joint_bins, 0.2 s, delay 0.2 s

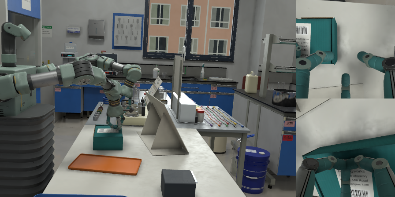R joints 106 -10 -120 71 -79 58 4, 534 167 933, 12 25 -96, -61 -75 -27, 0, tips 0 -7 133, 7 3 134, -7 4 134. L joints 111 34 -126 65 -94 120 107, 524 313 1011, -37 -4 -93, -55 82 18, 52, tips 0 34 146, 29 -17 147, -30 -17 147. Torso joints 355. Base. Camera 638 -1428 1389, 3 98 -17, 100 -3 5

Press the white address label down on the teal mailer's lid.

128 128 128 128 128 128 128 0 128 127 128 128 128 128 128 128 128 128 128 128 127 128 128 128 94 128 128 128 128 128 128 128 128 128 128 128 128 128
